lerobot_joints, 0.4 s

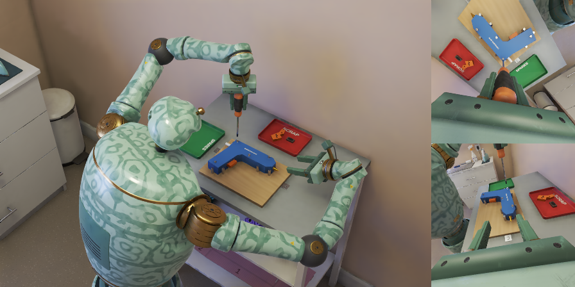R joints 83 46 -52 81 -80 105 -104, 566 -165 123, -24 88 -41, 96 27 -1, 56. L joints 138 24 -93 89 -106 124 75, 531 96 221, 0 0 -100, -78 62 0, 31. Torso joints 148. Base. Camera -444 -1041 1514, 43 56 -70, 79 -61 0
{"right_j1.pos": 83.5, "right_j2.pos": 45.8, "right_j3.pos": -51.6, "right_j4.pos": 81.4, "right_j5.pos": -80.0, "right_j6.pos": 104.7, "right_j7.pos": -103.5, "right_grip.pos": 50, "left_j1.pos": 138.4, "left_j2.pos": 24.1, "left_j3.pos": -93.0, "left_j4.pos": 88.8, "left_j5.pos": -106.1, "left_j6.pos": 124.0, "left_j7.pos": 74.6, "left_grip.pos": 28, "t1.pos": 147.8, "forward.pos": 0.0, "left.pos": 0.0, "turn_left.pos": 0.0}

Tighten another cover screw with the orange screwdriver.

{"right_j1.pos": 83.5, "right_j2.pos": 45.8, "right_j3.pos": -51.6, "right_j4.pos": 81.4, "right_j5.pos": -80.0, "right_j6.pos": 104.7, "right_j7.pos": -103.6, "right_grip.pos": 50, "left_j1.pos": 135.8, "left_j2.pos": 24.8, "left_j3.pos": -90.2, "left_j4.pos": 90.1, "left_j5.pos": -109.2, "left_j6.pos": 125.7, "left_j7.pos": 109.6, "left_grip.pos": 0, "t1.pos": 147.9, "forward.pos": 0.0, "left.pos": 0.0, "turn_left.pos": 0.0}
